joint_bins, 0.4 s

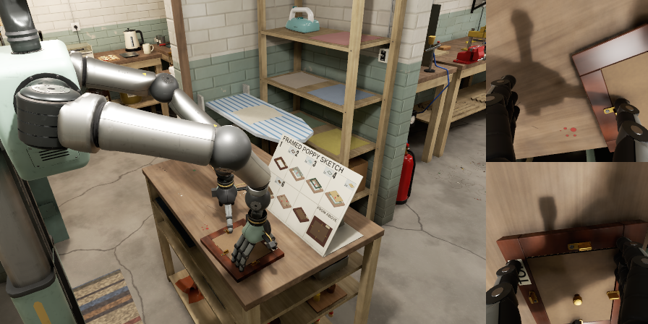R joints 75 24 -124 73 -45 1 -44, 523 -182 33, -2 8 -100, -100 -10 1, 126, tips 0 -73 146, 23 72 147, 0 71 148, -23 74 147. L joints 73 0 -124 60 -57 -3 -134, 526 48 41, 3 9 -100, -33 -94 -10, 126, tips 0 75 145, 23 -74 147, 0 -74 147, -23 -74 147. Torso joints 903. Base. Camera 123 -984 878, 37 79 -48, 89 -45 -5

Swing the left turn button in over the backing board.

131 130 129 133 126 127 130 231 128 126 128 128 129 129 128 129 128 128 128 128 131 131 131 128 126 130 132 255 128 129 127 128 128 128 128 128 128 128 128 128 128 128 128 128
